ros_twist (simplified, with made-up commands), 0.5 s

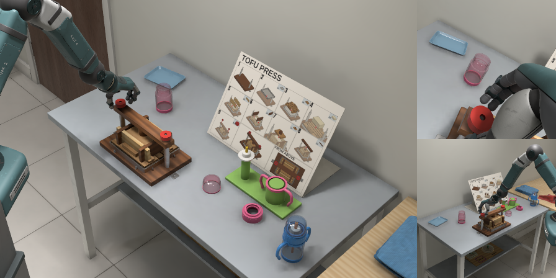R 565 -218 951, 17 18 -97, 71 -70 0, 47, tips 15 15 125, 21 78 125, 4 78 125. Base. Camera -951 -748 2137, 75 12 -65, 16 -99 1

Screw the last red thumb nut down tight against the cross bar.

twist: {linear: {x: -0.050, y: 0.021, z: 0.136}, angular: {x: 0.00, y: 0.00, z: 0.00}}
gripper: {position: 0.096}
thumb: {thumb_x: 0.001, thumb_y: -0.052, thumb_z: -0.003}
index: {index_x: 0.000, index_y: 0.051, index_z: 0.000}
middle: {middle_x: 0.000, middle_y: 0.056, middle_z: 0.000}
cmd_vel: {linear: {x: 0.000, y: 0.000}, angular: {z: 0.000}}
